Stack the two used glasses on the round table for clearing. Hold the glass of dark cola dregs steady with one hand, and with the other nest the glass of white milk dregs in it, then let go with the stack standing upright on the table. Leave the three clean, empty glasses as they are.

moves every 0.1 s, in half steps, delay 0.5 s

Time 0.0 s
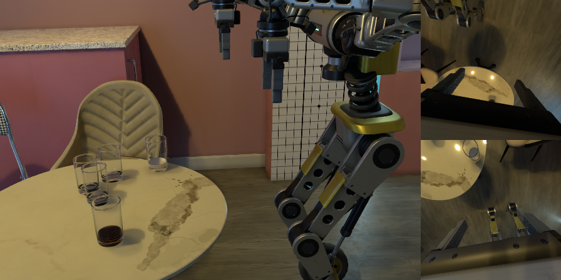C521 R511553566500600500495500600110e525510635 L535562487500600500506500400110e603513463

hold
R500504500 L500504500
R500518500e500518500 L500518500e500518500
R500534500e500536500 L500534500e500536500
R500548500e500546500 L500548500e500546500
R500554500e498548501 L500554500e499550498
R500552500e498548501 L500552500e499548498
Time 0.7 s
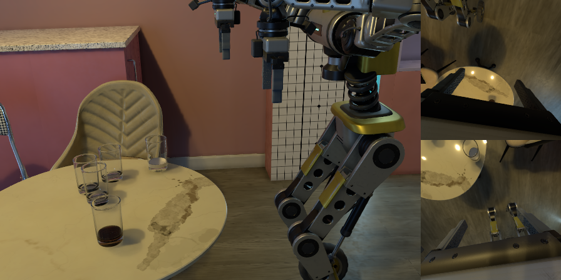C521 R511553566500600500495500600110e525510635 L535563487500600500506500400110e603513463

R500546500e500544500 L500544500e500544500
R500542500e500542500 L500542500e500542500
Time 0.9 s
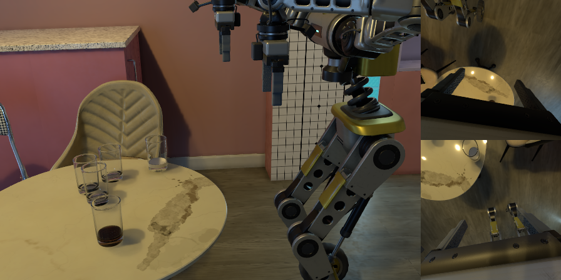C521 R511557566500600500495500600110e525514635 L535566487500600500506500400110e603517463

R500540500e500542500 L500540500e500542500
R500536500e502540499 L500536500e501538502
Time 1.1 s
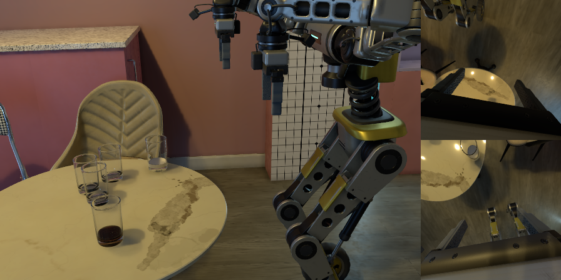C521 R511563566500600500495500600110e525519636 L535572487500600500506500400110e603522462

R500524500e503532498 L500524500e501530502
hold
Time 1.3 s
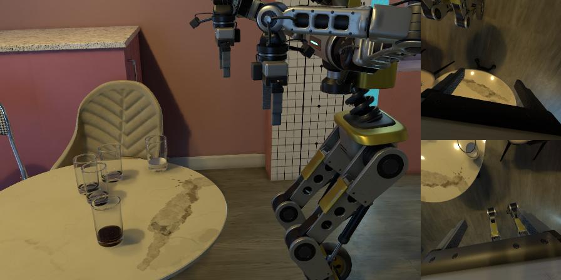C521 R511568566500600500495500600110e525524636 L535577487500600500506500400110e603527462

hold
hold
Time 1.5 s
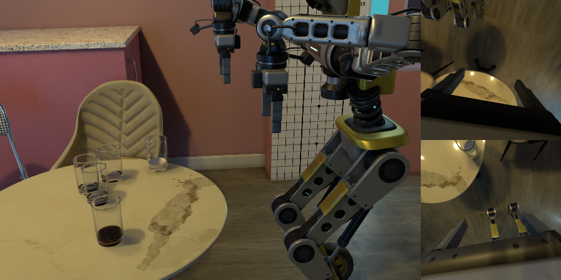C521 R511572566500600500495500600110e525528636 L535581487500600500506500400110e603531462

hold
hold
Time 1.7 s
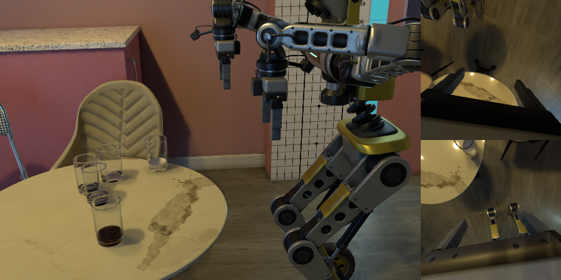C521 R511575566500600500495500600110e525532635 L535584487500600500506500400110e603535463

Le502492503
Le505472511
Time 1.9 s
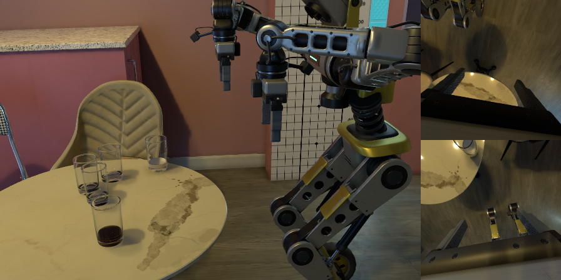C521 R511575566500600500495500600110e525532635 L535584487500600500506500400110e603535463

Le509454521
Le509448525
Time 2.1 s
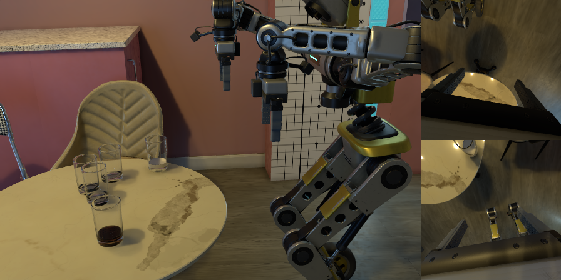C521 R511575566500600500495500600110e525532635 L535584487500600500506500400110e603535463

Le506448527
R494502499 L490504495501492504500
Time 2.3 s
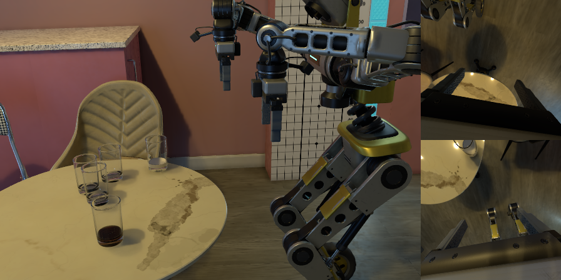C521 R511575566500600500495500600110e525532635 L535585487500600500506500400110e603534463

R487506499499500503500 L468512487502476511500
R480510494499498506500 L447520477504458517500
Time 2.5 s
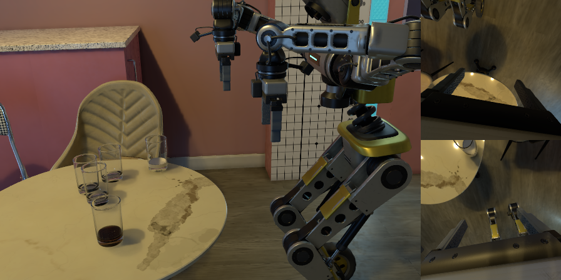C521 R511575566500600500495500600110e525532635 L535584487500600500506500400110e603533464

R472512494499498506500 L435522473506444524500
R468514495498496508500 L431522471509434528500
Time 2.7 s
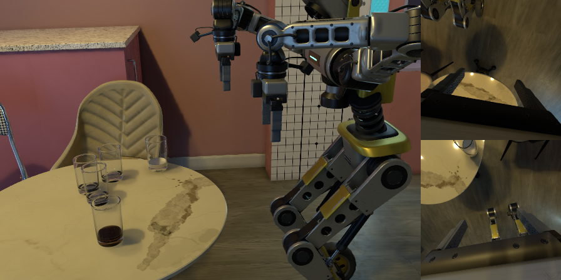C521 R511575566500600500495500600110e525532635 L535584487500600500506500400110e604524468

R464514492498496511500 L429522472512430530500
R458516491496496512500 L432520473518430531500
